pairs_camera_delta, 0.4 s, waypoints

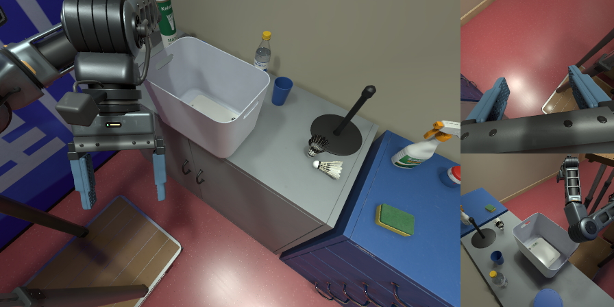R -157 61 325, -1 97 26, -96 7 -27, 89. Camera 1538, 3 -51 -86

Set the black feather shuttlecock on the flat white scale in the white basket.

position x=+102 y=-36 z=+67 rotation rx=+14.5 ry=-14.4 rz=-15.1 grip=-3
